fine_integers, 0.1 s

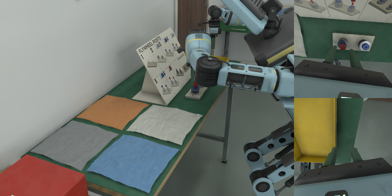R 342 -560 104, -1 -1 -100, -4 -100 1, 41. L 454 -75 98, 1 -1 -100, -47 -88 1, 40. Base. Camera 487 1354 721, 13 -88 -46, -99 -13 -4
34228,-56016,10356,31350,-641,-185,4118,45405,-7507,9754,30374,-7647,149,3978,0,0,0

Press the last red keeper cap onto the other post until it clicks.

34233,-56002,10336,31350,-640,-184,4118,45511,-5745,11454,30372,-7646,141,3978,-2,-22,1
